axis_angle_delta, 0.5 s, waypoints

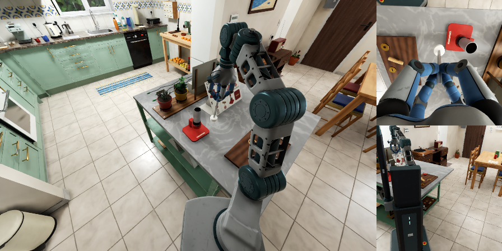R 561 70 386, 4 1 -100, 100 6 5, 4, tips 0 -11 157, 11 0 157, 0 13 157, -13 0 157. Base. Camera 20 171 754, 67 7 -74, 10 -100 0

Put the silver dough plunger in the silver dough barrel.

position: 6.7 9.4 1.5; rotation: -0.02 -0.17 0.99 26.1; gripper: 0.0; thumb: 0.0 0.9 -0.5; index: -1.4 0.0 -0.8; middle: 0.0 -1.5 -0.8; ring: 1.5 0.0 -0.9
